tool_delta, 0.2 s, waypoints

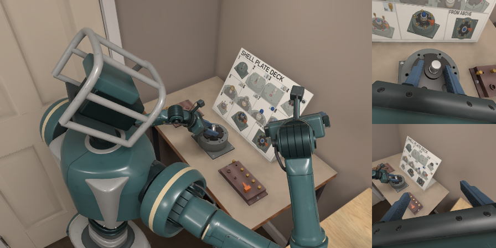R 272 533 581, 33 49 81, 91 -38 -14, 110. L 112 955 990, 76 62 21, 27 0 -96, 45. Base. Camera 1037, 0 68 73, 100 1 0

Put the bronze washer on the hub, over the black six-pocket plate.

L505500490500500500507 B500500500
